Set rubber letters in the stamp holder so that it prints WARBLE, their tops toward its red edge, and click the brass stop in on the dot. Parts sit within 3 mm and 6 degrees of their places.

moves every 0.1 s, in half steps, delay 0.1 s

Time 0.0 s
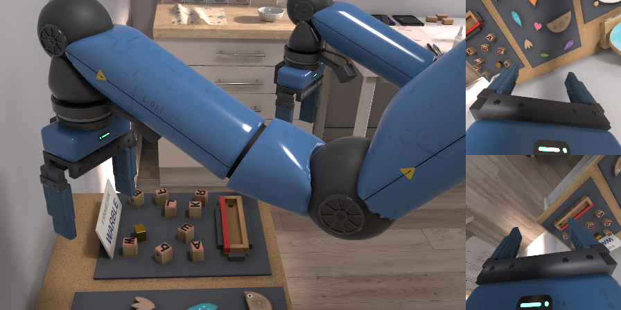C531 R533616464500600500447500415094e604579435 L461603381500600500447500415094e531569351

hold
B501498500
B504493500
B509486500
B514479500
B518473500
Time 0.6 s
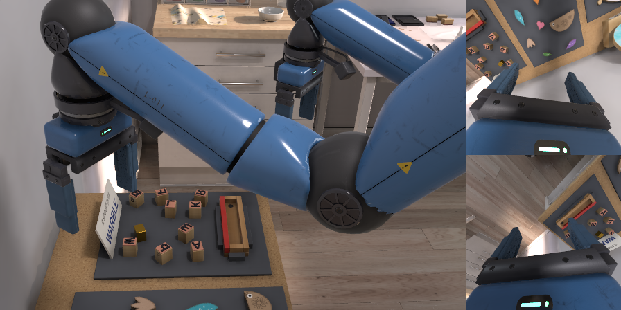C531 R533616470500600501447500415094e604579442 L461603387500600501447500415094e531569358

B521467500
B524462501
B527457501
B530454500
B531451500
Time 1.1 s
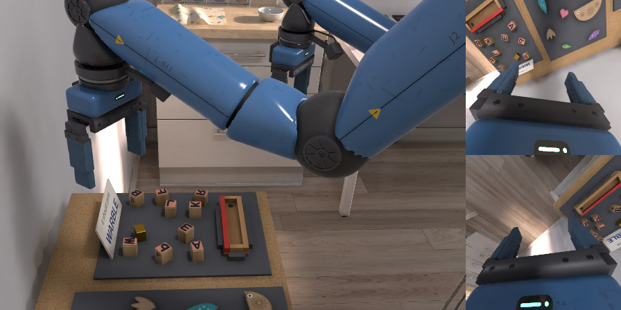C531 R533616497500600500447500415094e604579468 L460603413500600500448500415094e530569384

L500500503 B532449501
B534448501
B534448500
B533448500
B531451501
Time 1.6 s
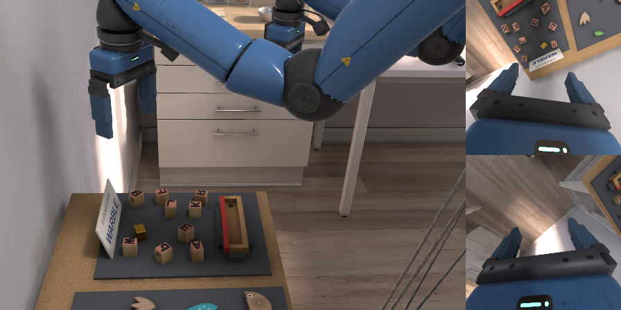C531 R532616531500600500448500415094e603579502 L460603448500600500448500415094e530569418

B530454501
B527457500
B525461500
B522466500
B518472500
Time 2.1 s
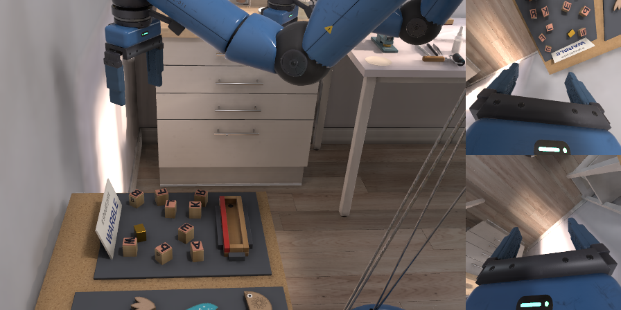C531 R531616558500600500448500415094e602579529 L459603475500600500448500415094e529569445

B514478500
B509485501
B505492501
hold
hold
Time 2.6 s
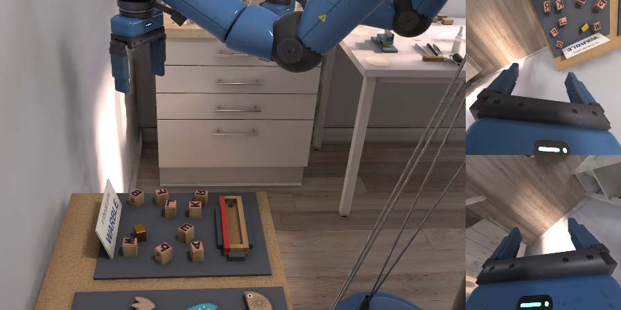C531 R531616567500600500448500415094e602579538 L459603483500600500448500415094e529569453

hold
hold
hold
L506510495500500500460
L513522481500502500460
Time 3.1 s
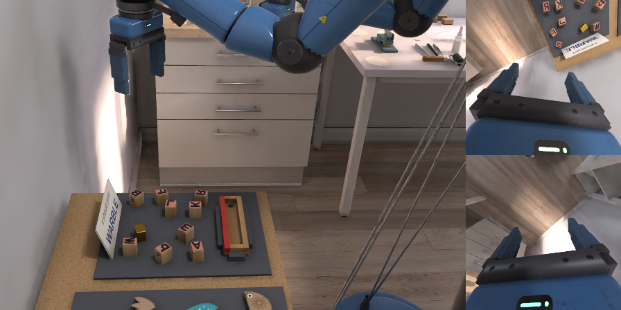C531 R531616567500600500448500415094e602579538 L459604482500600500448500415094e530570453

L519536464500502500460
L524548452500502500500
L529560445500504500460
L534564444500504500467
L535566443500504500500
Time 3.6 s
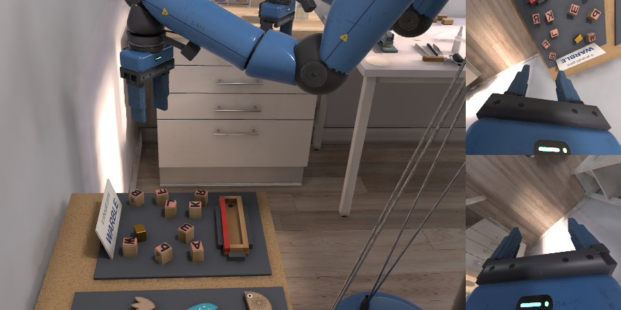C531 R531616566500600500448500415094e602579538 L467618469500600500445500416054e541577445

L534566444500504500500
L534566441500504500500
L534564441
L534566441498504501500
L532566443498504501500
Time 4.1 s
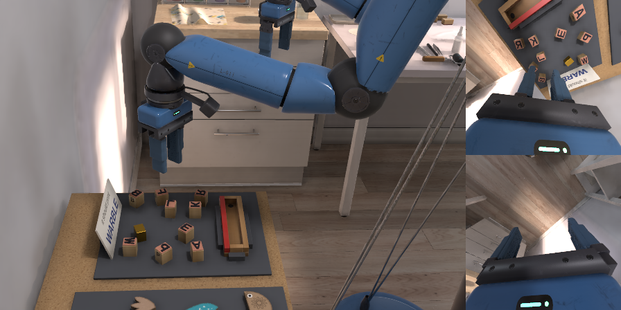C531 R531616566500600500448500415094e602579538 L476637453500600500442500418033e554583438

L532562445500504500500
L529554451
L521540463498502501500
L514526477
L506512489
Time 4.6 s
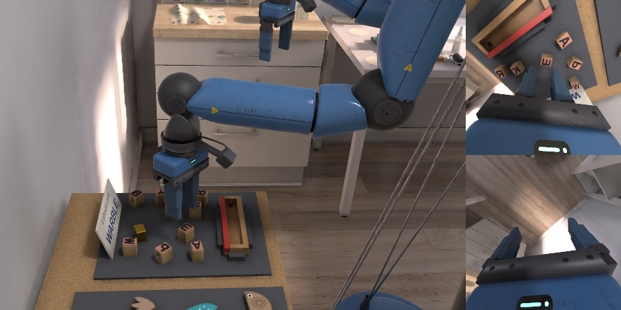C531 R531616566500600500448500415094e602579538 L483650442500600500440500420033e562585434

L503504497500500500500
hold
L500498500
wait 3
L499498498
hold
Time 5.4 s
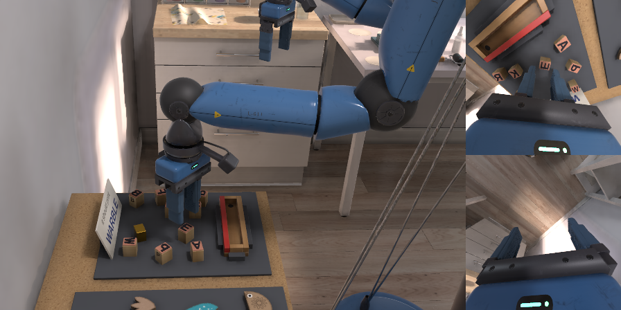C531 R531616566500600500448500415094e602579538 L483650441500600500440500420033e562585434

hold
hold
L502516499
L502532496
L502536496
L500532500
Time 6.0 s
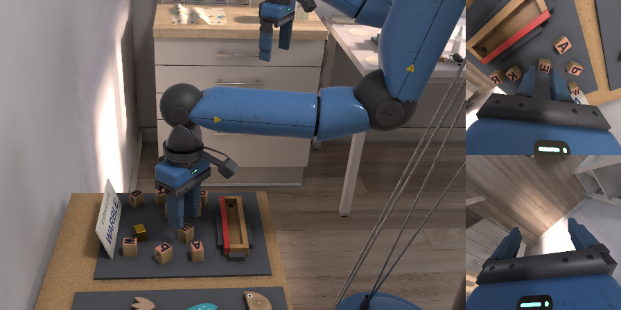C531 R531616566500600500448500415094e602579538 L483655441500600500440500420033e562584434

L501524502
L500516500
L500508500
hold
hold
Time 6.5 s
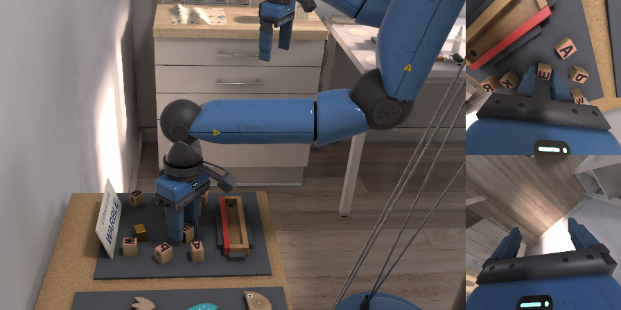C531 R531616566500600500448500415094e602579538 L483660441500600500440500420033e561584434

L502500499500500500467
hold
L500500500
hold
hold
hold
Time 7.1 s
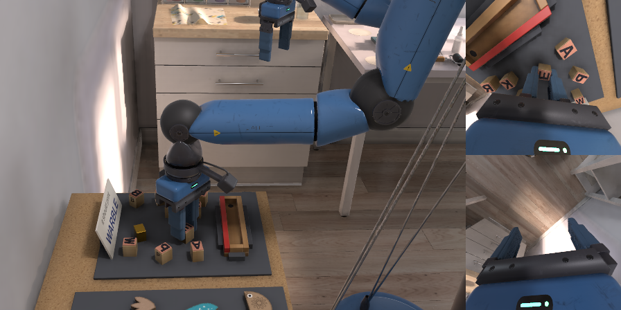C531 R531616566500600500448500415094e602579538 L483660441500600500440500420023e561584434

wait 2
L500486500
L500472500
L502460499
L504454499500502500500
L514462498500514500500
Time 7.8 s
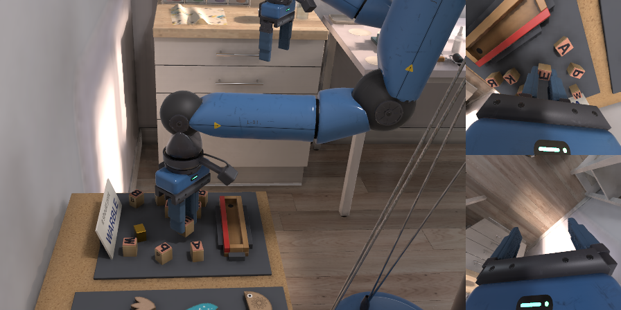C531 R531616566500600500448500415094e602579538 L483653441499600500440500420023e563585434

L529474493500530500500
L552484489500550500500
L570490486500568500500
L576496484500576500500
L573502484499574498500
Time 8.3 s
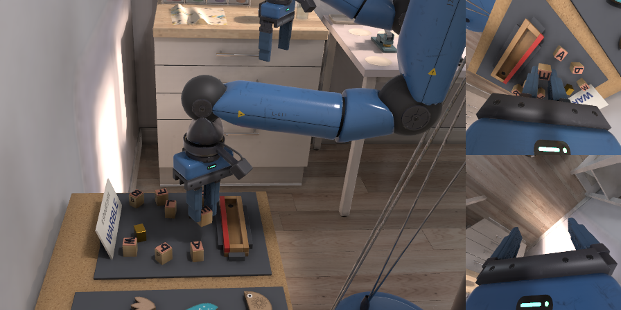C531 R531616566500600500448500415094e602579538 L496647438499600500411499454023e578586433

L559506488499560498500
L539506493500540500500
L517504495500520500500
hold
hold
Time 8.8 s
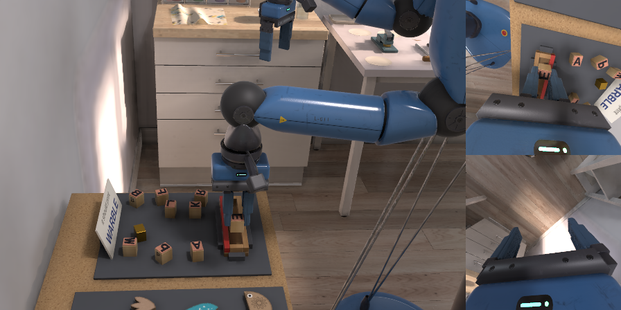C531 R531616566500600500448500415094e602579538 L507648436499600500400499492023e587585433

hold
L502514499
L502526499
L502528499
L500524500
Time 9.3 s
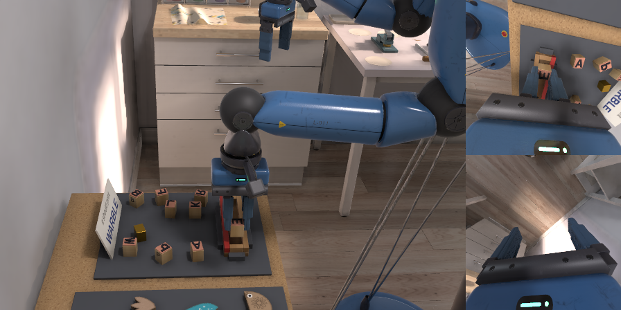C531 R531616566500600500448500415094e602579538 L507652436500600500400500492023e587585433

L500520500
L502516499
L500512497
L500508494
hold
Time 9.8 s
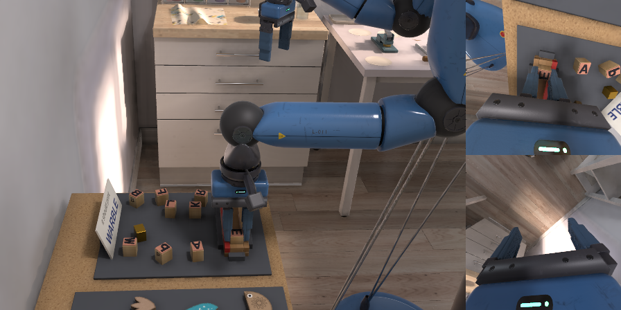C531 R531616566500600500448500415094e602579538 L507657435500600500400500492023e586585433

hold
L500500500
hold
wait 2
L500500500500500500510
L500500500500500500508
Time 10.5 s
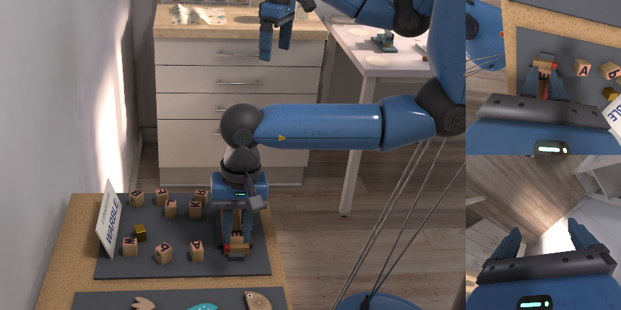C531 R531616566500600500448500415094e602579538 L507658435500600500400500492023e586585433

hold
hold
hold
hold
hold
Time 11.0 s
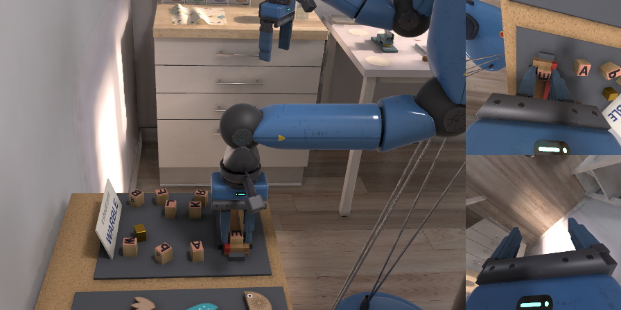C531 R531616566500600500448500415094e602579538 L507658435500600500400500492031e586585433

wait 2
L500490500
L500480500
L500472500
L498470501500498500500
L491474508502486499500
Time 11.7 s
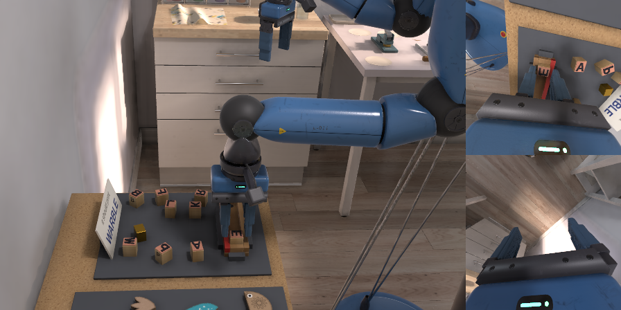C531 R531616566500600500448500415094e602579538 L507652435499600500400499492031e587585433

L479482516502472499500
L461490526500454500500
L447494536500434500500
L438498544500422500500
L433500548500418500500
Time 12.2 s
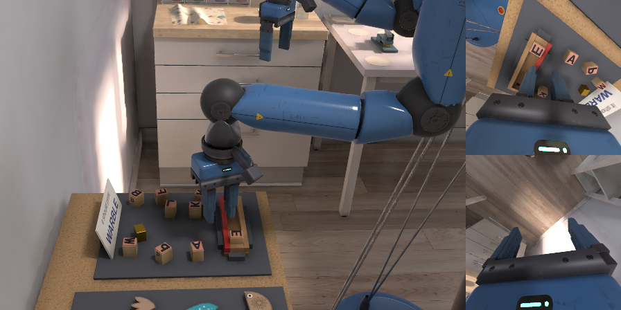C531 R531616566500600500448500415094e602579538 L496649443500600500417500444031e575586433

L430498548500414500500
L432498546500414500500
L436500545500420500500
L443504542501428502500
L457508530501444502500
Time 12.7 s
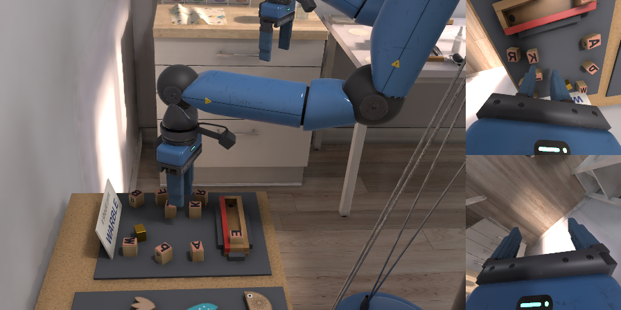C531 R531616566500600500448500415094e602579538 L477650456500600500479499402031e555583438

L472508519500464500500
L487504509500482500500
hold
hold
hold
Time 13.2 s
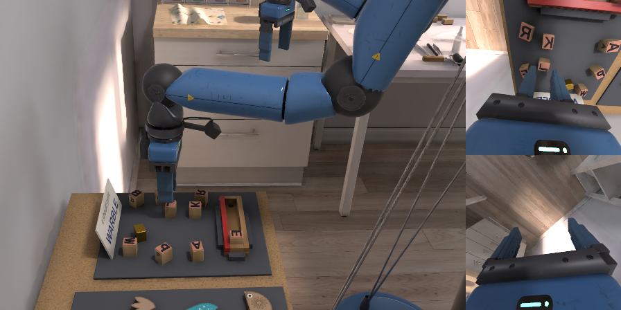C531 R531616566500600500448500415094e602579538 L474651458500600499497499400031e550582440

L500500500
L500506500
L500516500
L500526500
L500530500
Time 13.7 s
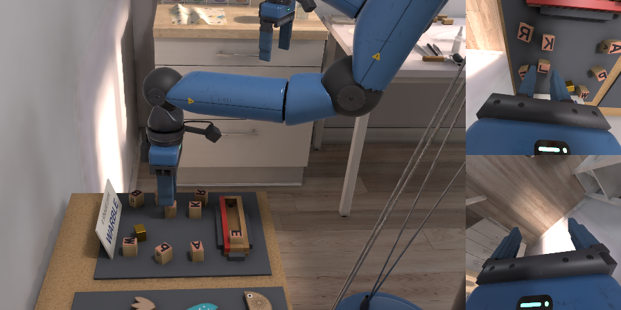C531 R531616566500600500448500415094e602579538 L474655458500600499496499400031e550581440

L500528500
L500522500
L502512499
hold
hold
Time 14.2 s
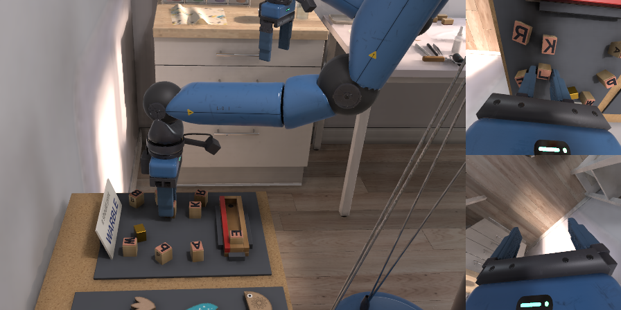C531 R531616566500600500448500415094e602579538 L473660458500600500496500400031e549581440

L500500500500500500469
hold
hold
hold
hold
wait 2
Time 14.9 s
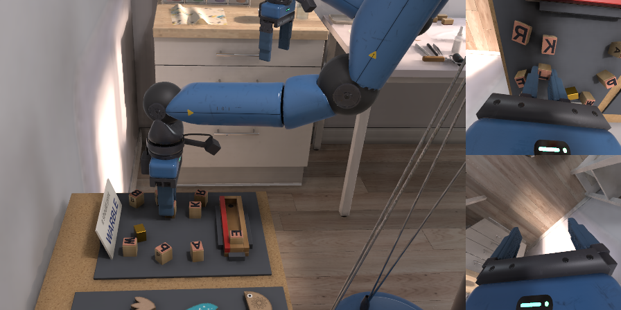C531 R531616566500600500448500415094e602579538 L473660458500600500496500400023e549581440

hold
L500486500
L500472500
L503462500
L504456499500502500500
L509460495500512500500
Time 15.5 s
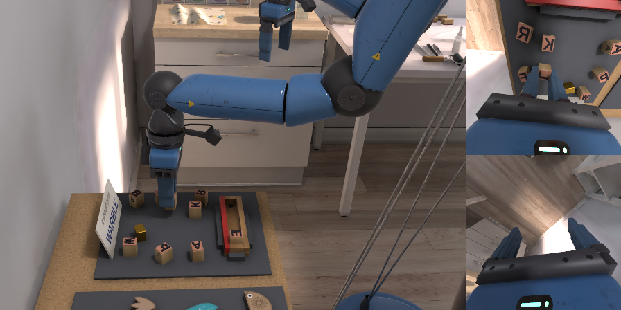C531 R531616566500600500448500415094e602579538 L474652458500600500496500400023e551582439

L521472487500528500500
L538484480500548500500
L553490472500564500500
L562496467500576500500
L568500465500584500500
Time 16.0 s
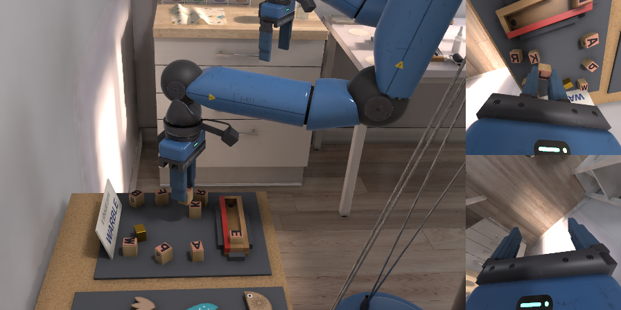C531 R531616566500600500448500415094e602579538 L485647452499600500448500414023e564585436

L569500464500586500500
L568500465499584498500
L563502466499580498500
L556504470500574500500
L543506476500556500500
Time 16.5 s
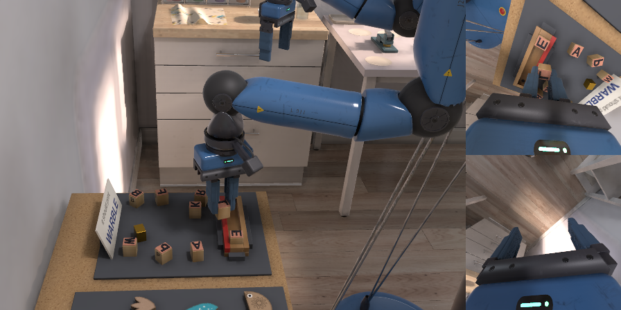C531 R531616566500600500448500415094e602579538 L503648443500600501403500475023e583586432

L529506485499536498500
L515504492499518498500
hold
hold
L498512501
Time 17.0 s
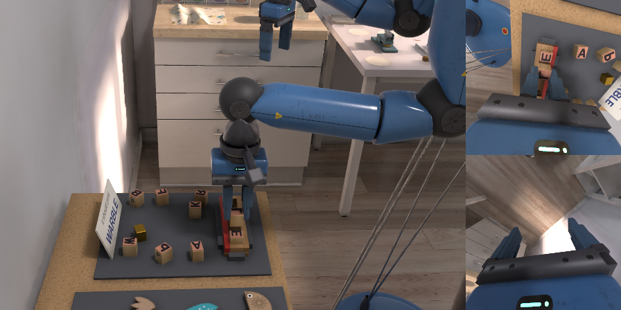C531 R531616566500600500448500415094e602579538 L507649441500600500400500492023e586585432

L498526501
L500528500
L500522500
L500520500
L500518500
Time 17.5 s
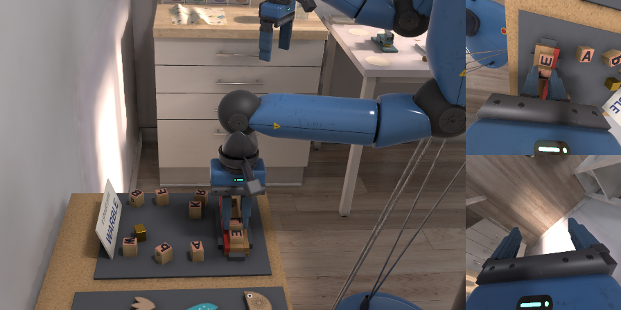C531 R531616566500600500448500415094e602579538 L507655441500600500400500492023e585585432

L500514497
L500508494
hold
hold
hold
L502502499500500500510
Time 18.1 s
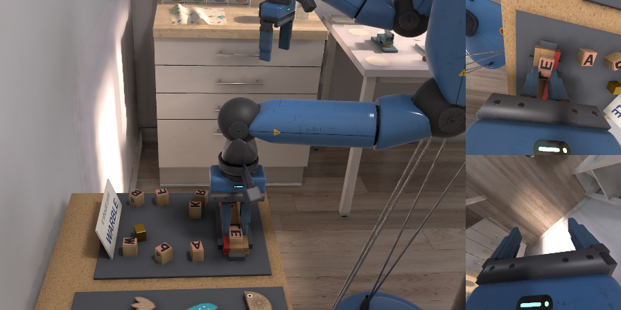C531 R531616566500600500448500415094e602579538 L507657440500600500400500492023e585585432

hold
hold
hold
hold
hold
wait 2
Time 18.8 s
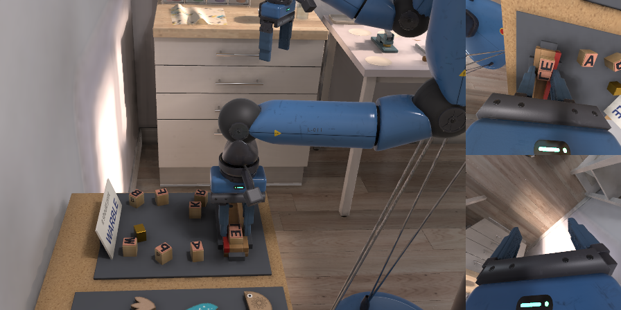C531 R531616566500600500448500415094e602579538 L507658440500600500400500492033e585585432

L500490500
L500480500
L501472502
L497468503
L487474506500494500500
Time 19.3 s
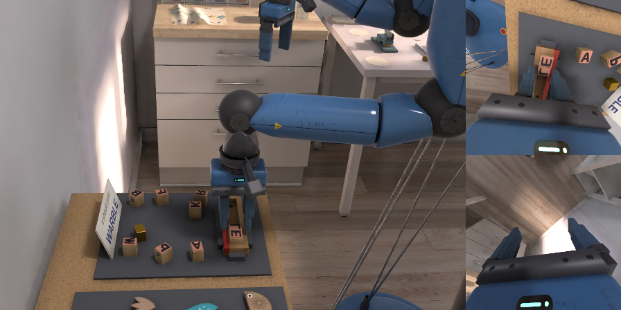C531 R531616566500600500448500415094e602579538 L507652440500600500400500492033e586585432

L474482512500486500500
L454490524500476500500
L438496533500466500500
L425498539500460500500
L419498541500458500500
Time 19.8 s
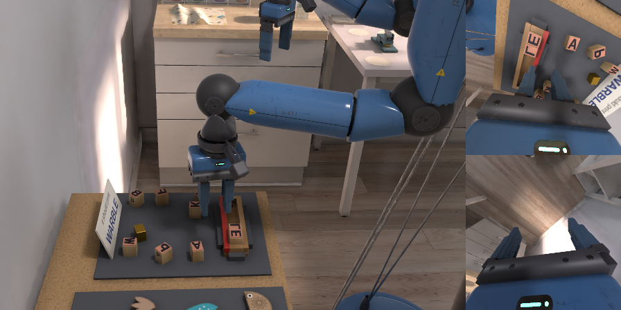C531 R531616566500600500448500415094e602579538 L493650447500600500406500466033e572586434

L419498541500458500500
L419498541501456502500
L421498543501456502500
L421498543500458500500
L424500540500460500500
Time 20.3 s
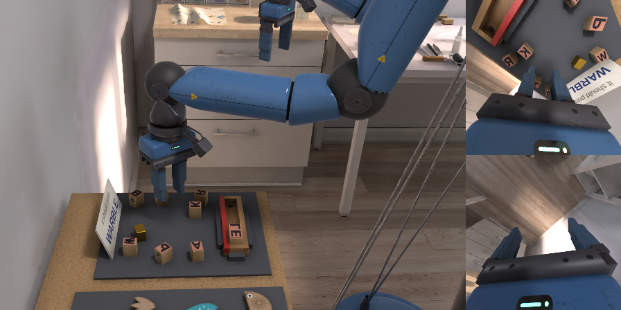C531 R531616566500600500448500415094e602579538 L470650459500600500427500431033e547580440

L431504534501462502500
L449506526501472502500
L468508518501482502500
L485506508
L496500501500498500500
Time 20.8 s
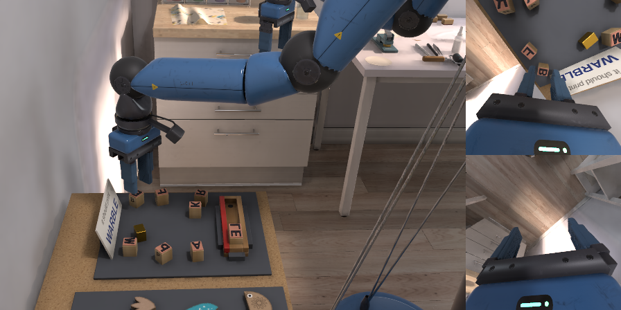C531 R531616566500600500448500415094e602579538 L458652465500600500445500416033e533574445

L500498500
hold
hold
hold
L500510500
L502522499
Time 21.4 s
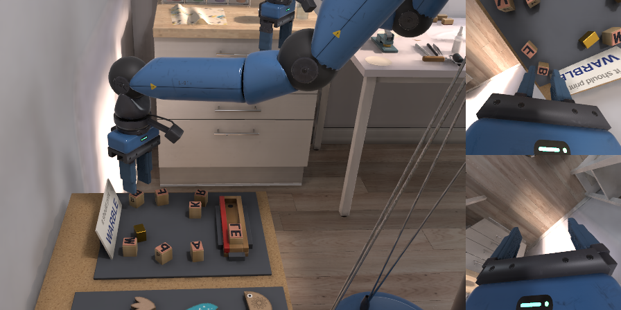C531 R531616566500600500448500415094e602579538 L458652465500600500445500416033e532573445

L502528499
L500530500
L500526500
L500518500
L500508500
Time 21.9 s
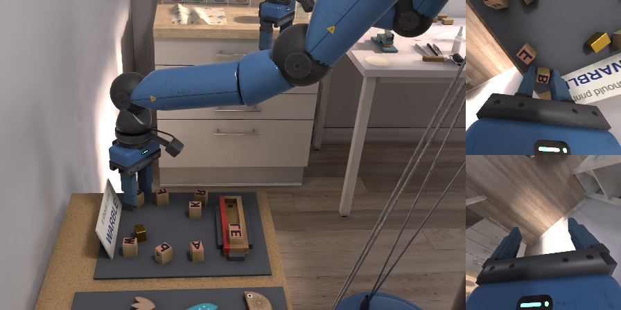C531 R531616566500600500448500415094e602579538 L458660465500600500445500416033e530571446

hold
hold
L503498500500500500467
hold
L500500500
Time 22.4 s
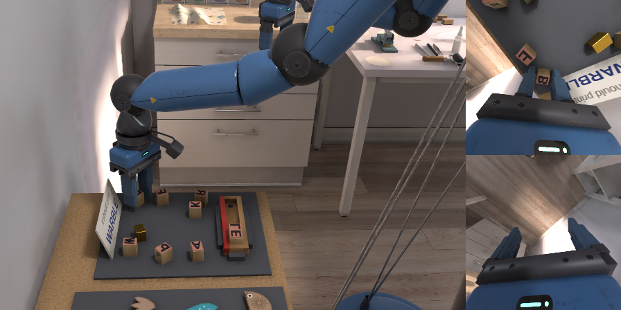C531 R531616566500600500448500415094e602579538 L458660465500600500445500416033e530572446

hold
hold
hold
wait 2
L500488500
L500474500
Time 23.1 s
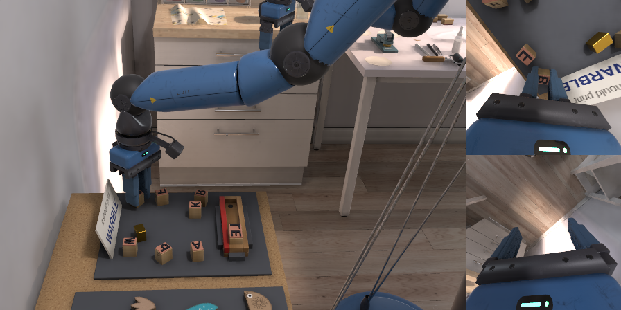C531 R531616566500600500448500415094e602579538 L458660465500600500445500416023e530572446

L500460500
L502452499500498500500
L512460495500486500500
L523472490500472500500
L539484484500450500500
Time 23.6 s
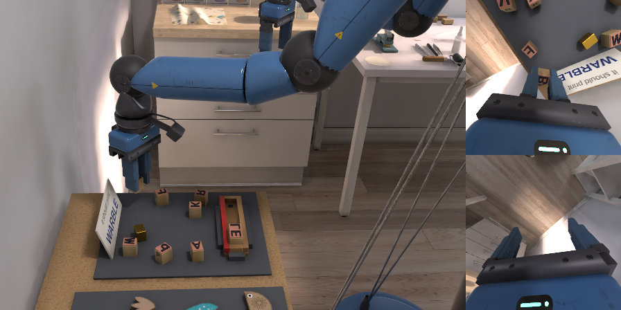C531 R531616566500600500448500415094e602579538 L459649465499600500452500412023e537576444

L553490478500430500500
L563496474500418500500
L569500472499412498500
L570502471500410497500
L569500472502410499500
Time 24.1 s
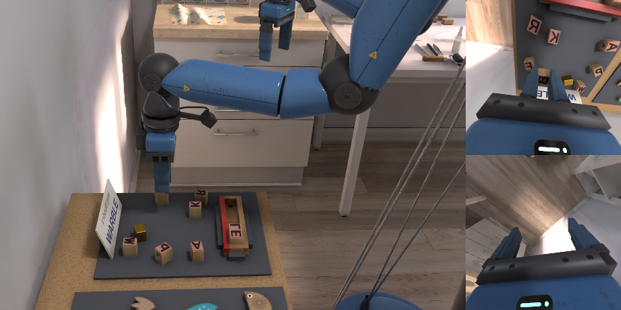C531 R531616566500600500448500415094e602579538 L475647458500600500522500402023e555583439

L569500472500410500500
L569502472500410500500
L569502472500410500500
L569500472499410498500
L563500474499416498500
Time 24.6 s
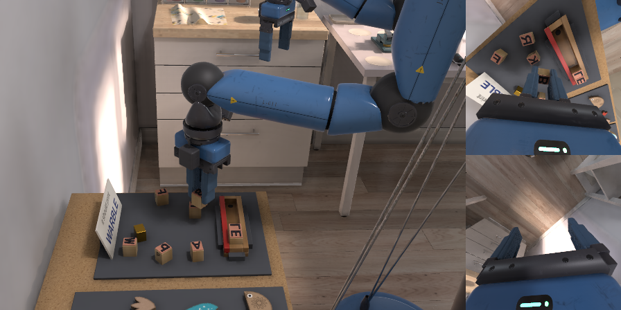C531 R531616566500600500448500415094e602579538 L494647450500600500589500454023e575586434

L557504477500424500500
L544506483500442500500
L528506489500462500500
L513504494500480500500
hold
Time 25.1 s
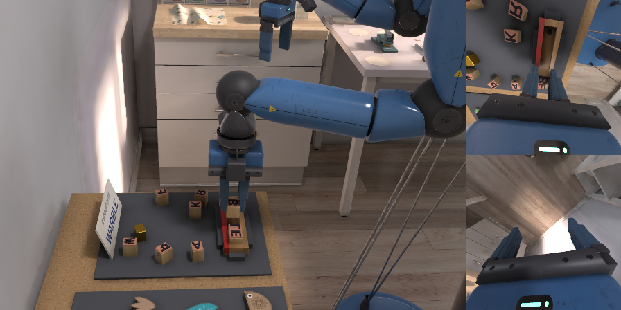C531 R531616566500600500448500415094e602579538 L506648446500600500600500507023e585585432

hold
hold
L500514500
L499526498
L499526498
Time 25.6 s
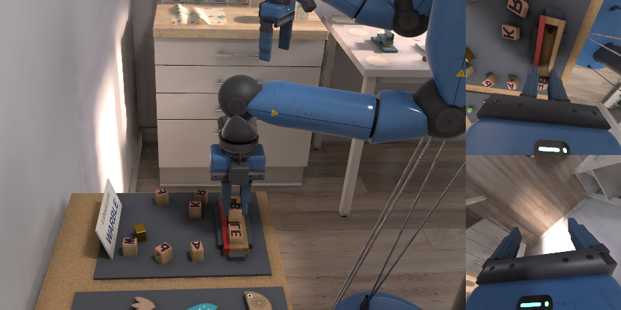C531 R531616566500600500448500415094e602579538 L506652446500600500600500508023e585585432

L500522500
L500520500
L500518500
L500514497
L500510494
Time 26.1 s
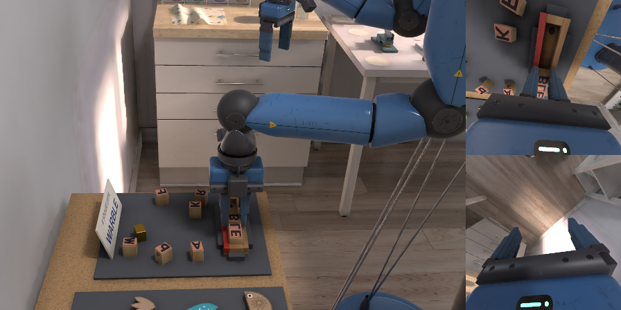C531 R531616566500600500448500415094e602579538 L506657445500600500600500508023e584585432

hold
hold
hold
L500502500499500498510
hold
hold
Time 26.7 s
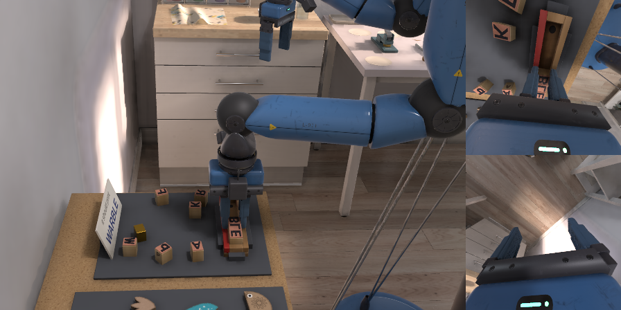C531 R531616566500600500448500415094e602579538 L506657445500600500600500508023e584585432

hold
hold
L500498500
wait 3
L500490500
L500482500
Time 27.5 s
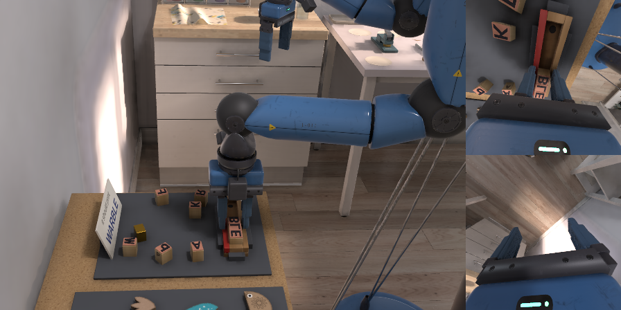C531 R531616566500600500448500415094e602579538 L506657445500600499600500508033e584585432

L502474499
L501468502500502500500
L491474514500506500500
L478484527500510500500
L463490546500518500500
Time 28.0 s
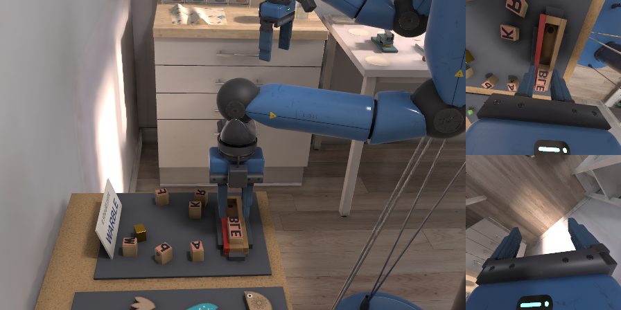C531 R531616566500600500448500415094e602579538 L505650447500600499600500505033e582586432

L452494563500524500500
L446500571500528500500
L449504569502528499500
L461506553502520499500
L474508534501514502500
